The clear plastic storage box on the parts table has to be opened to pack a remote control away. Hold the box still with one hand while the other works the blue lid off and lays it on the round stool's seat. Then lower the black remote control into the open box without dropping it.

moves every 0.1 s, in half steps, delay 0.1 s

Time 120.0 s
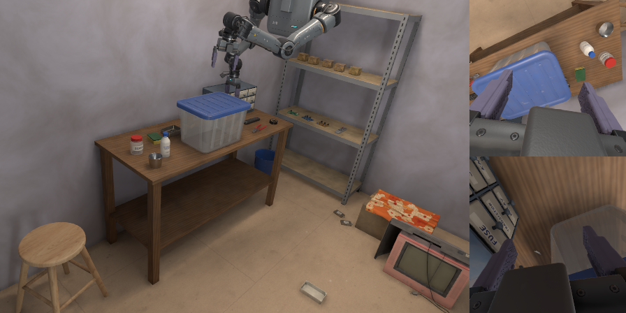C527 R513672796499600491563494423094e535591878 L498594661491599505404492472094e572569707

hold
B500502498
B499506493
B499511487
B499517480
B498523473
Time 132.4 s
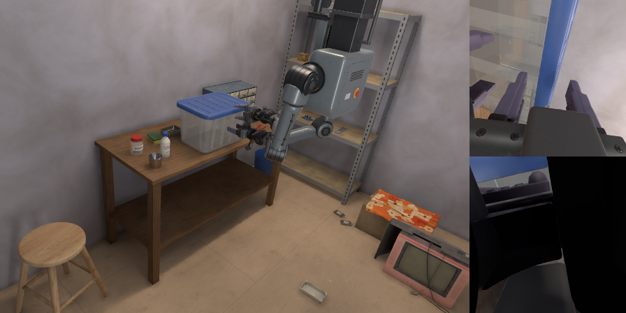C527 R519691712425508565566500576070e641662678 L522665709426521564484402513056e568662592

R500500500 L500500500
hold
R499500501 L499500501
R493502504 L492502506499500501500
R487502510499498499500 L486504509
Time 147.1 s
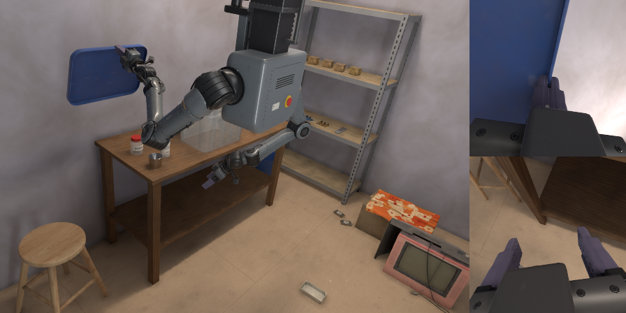C527 R488734617437577511517500599080e597652640 L370582648425466556528406480003e439639543

B518561507
B517558507
B515554507
B514550507
B513546506
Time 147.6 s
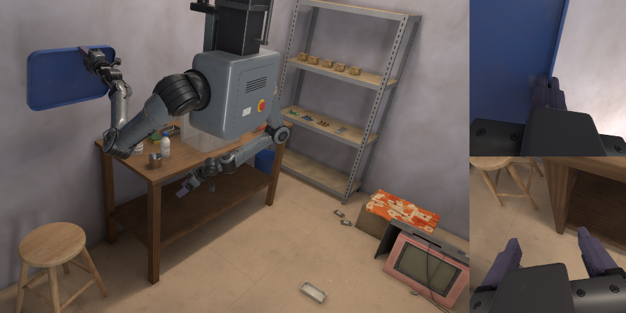C527 R460734593437577509514500599080e568652620 L341582621423466554528406481003e413639518

B512541505
B510536504
B509531504
B507525503
B506519502
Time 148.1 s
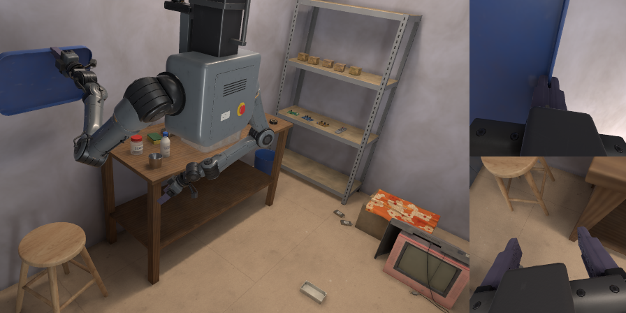C527 R442734577437577508512500599080e550652606 L322582603422466553529406481003e396639501

B504513501
B502507501
hold
hold
hold
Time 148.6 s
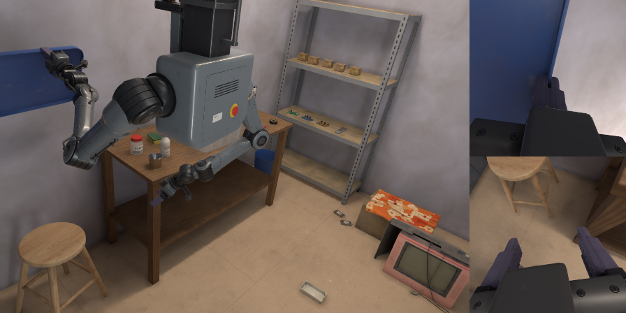C527 R437734573436577508512500599080e544652602 L317582598422466552529406481003e392639496

hold
hold
hold
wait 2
R500504500 L500502500
R500512500e500512500 L500510500e500512500
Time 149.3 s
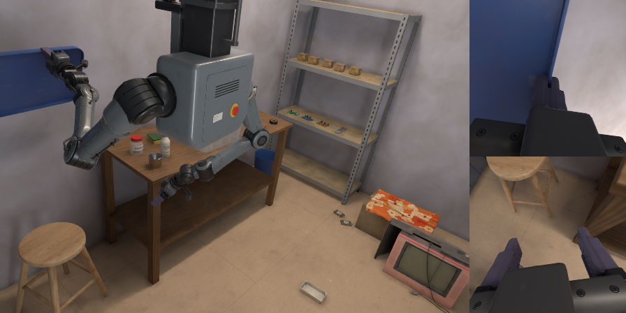C527 R437734573436577508512500599080e544652602 L317583598422466552529406481003e392639496

R500520500e500522500 L500520500e499522501
R500526500e501530501 L500526500e499528501
R499532501e500534500 L500530500e499534501
R499540501e499540499 L499540501e500540500
R499548499e497542497 L499546501e501542499
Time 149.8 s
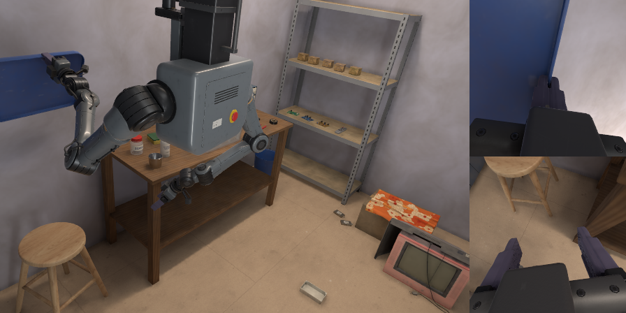C527 R437740573436577508512500599080e544658602 L317589598422466552529406481003e392645496

R499552499e496542496 L500550500e503544497
R500544500e499540499 L500544500e501542499
R501538501e501540501 L500538500e500540500
R500538500e501540501 L500536500e499540501
R499540501e500540500 L500538500e499540501
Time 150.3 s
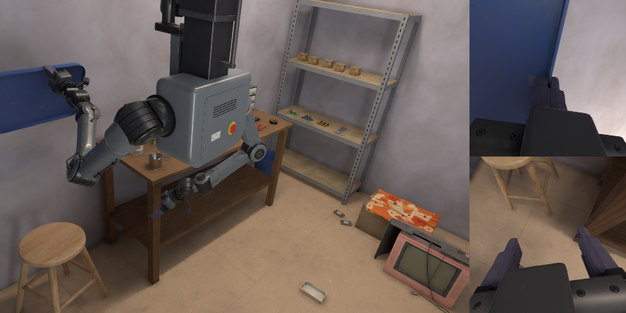C527 R437753573436577508512500599080e544669601 L317602598422466552529406481003e392657496

R499542501e500540500 L500538500e500540500
R500540500e500540500 L499536501e499538501
R500540500e500540500 L499538501e500540500
R500538500e500540500 L500538500e500540500
R500540500e500540500 L499542499e500540500
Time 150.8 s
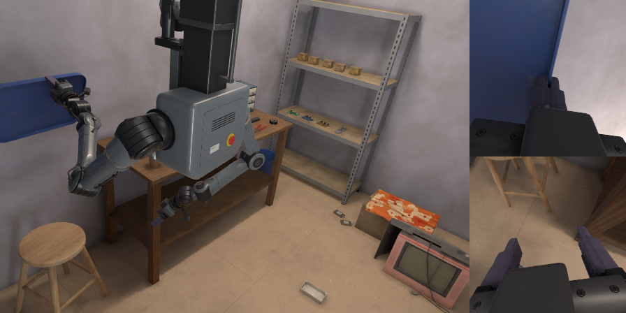C527 R437765573436577508512500599080e544681601 L317613598422466552529406481003e392668496

R500540500e500540500 L499538499e499540499
R497538500e500540500 L500536500e499540501
R497540500e500542500 L500538500e499540501
R499540501e500542500 L499538501e499540501
R500542500e500542500 L500540500e500540500
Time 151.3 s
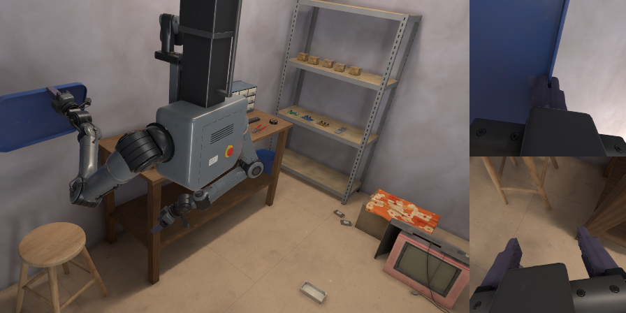C527 R437776573436577508512500599080e544692601 L317624598422466552529406481003e392679496

R500540500e500540500 L500538500e500540500
R500540500e500540500 L500540500e500540500
R499540501e500540500 L500540500e500540500
R499538501e501540501 L500536500e499538501
R500540500e500540500 L499538501e499540501
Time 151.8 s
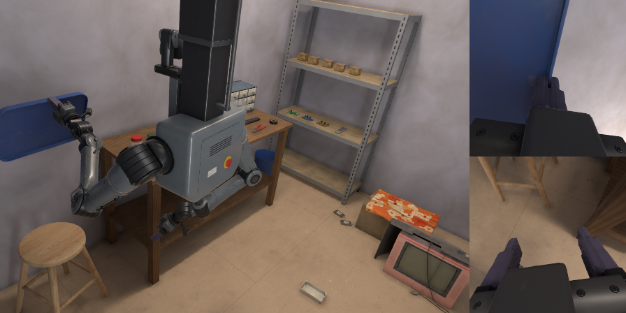C527 R437787573436577508512500599080e544703601 L317636598422466552529406481003e392691496

R500540500e500540500 L499538501e499540501
R500540500e500540500 L500540500e500540500
R500540500e500540500 L500538500e500540500
R500540500e500540500 L500536500e499538501
R499540501e500540500 L500536500e500538500
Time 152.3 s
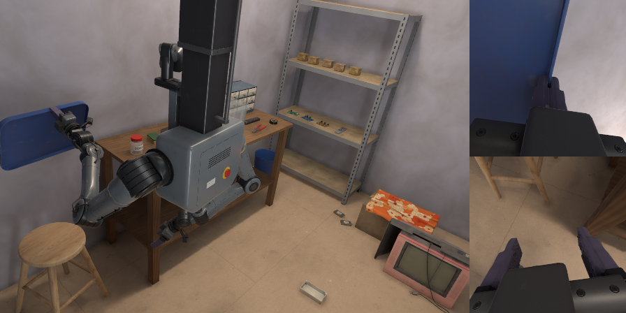C527 R437798573436577508512500599080e544714601 L317647598422466552529406481003e392702496

R499538501e500540500 L500536500e500538500
R500536500e501540501 L499536501e499538501
R500530500e503538503 L499530501e496536501
R499522501e503532503 L500522500e496530501
R497514500e501520501 L500512500e497518500
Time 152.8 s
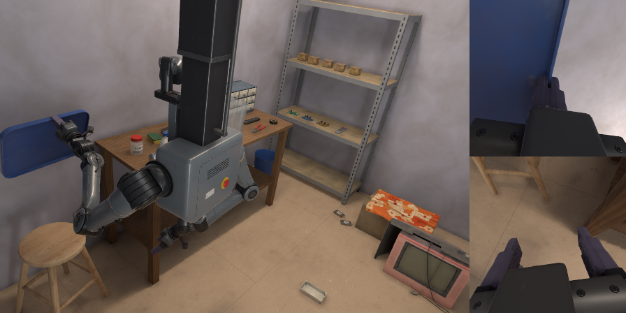C527 R437808573437577508512500599080e544725601 L317657598422466552529406481003e392713496

hold
hold
hold
hold
hold
L500508494
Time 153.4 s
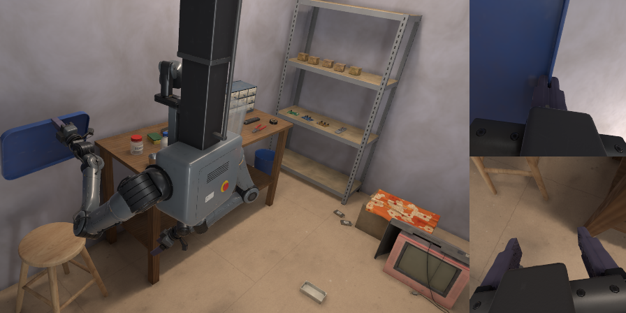C527 R437810573436577508512500599080e544728602 L317659598422466552529406481003e392715496

L500520489
L500540480501502501500
L501556470
L502570463500504503500
L501578459e515526442
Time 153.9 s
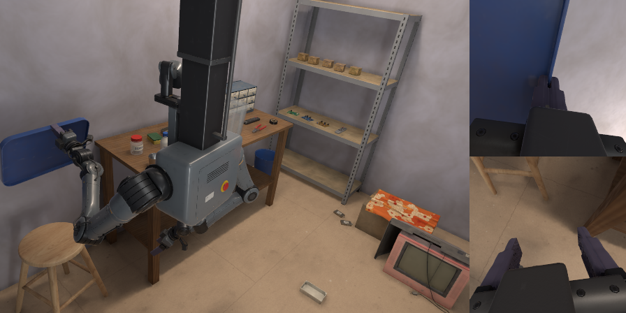C527 R437810573436577508512500599080e544728602 L317667594422466553528406480003e394719491

L501582459501502501500e516524443
L501582459503504503500
L501584459
L501584459500502503500
L502582460
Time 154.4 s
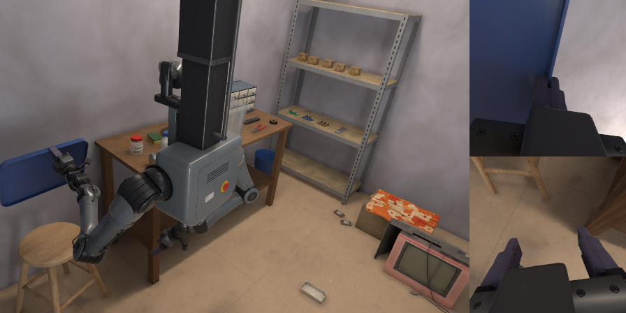C527 R437810573436577508512500599080e545728602 L318690582425464555529407478003e400726475

L501582459501504501500e519510457
L502582458501504501500e516506460
L499582458500502503500
L501580462499502501500
L502574466500502500500
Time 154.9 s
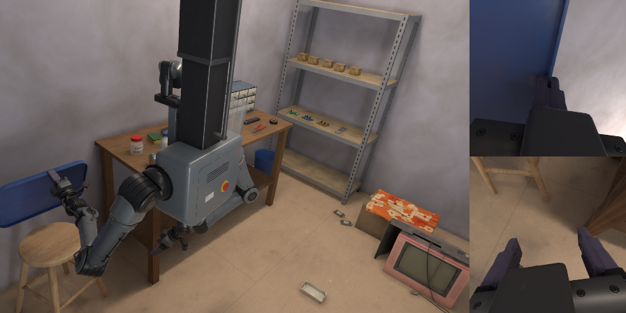C527 R437810573436577508512500599080e544728602 L319713571427463558529407477003e405729465

L504562476500502500500
L504552484
R499500501 L501544490500500500500
L503538494499500499500
L504532496499500499500
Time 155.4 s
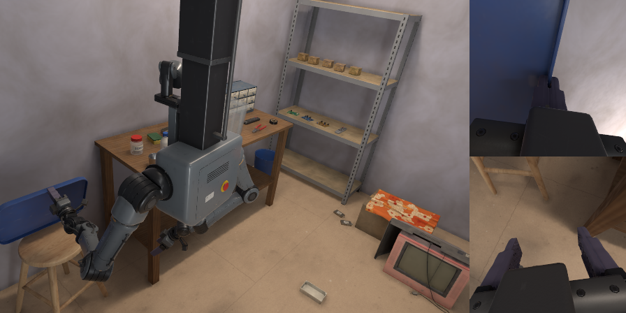C527 R437810573436577508512500599080e544728602 L320730564428464559528407477003e410731463

L503528497499500499500
L501520499e499500501
L503520500497500494533
L508518494
L517518488496500493500
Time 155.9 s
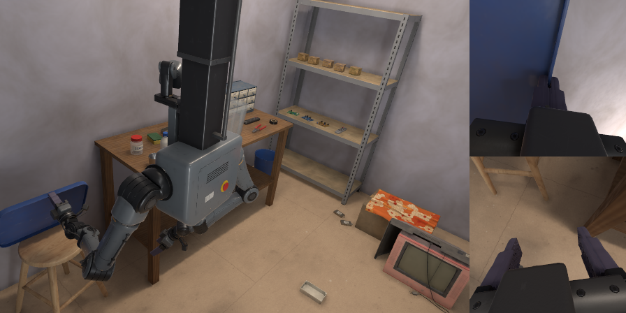C527 R437810573436577508512500599080e544728602 L320735563428463559528407477003e411732464

L520512486496500493500
L517506486
L515502487497500497500
L515500487497500497500
L515502487497500497500
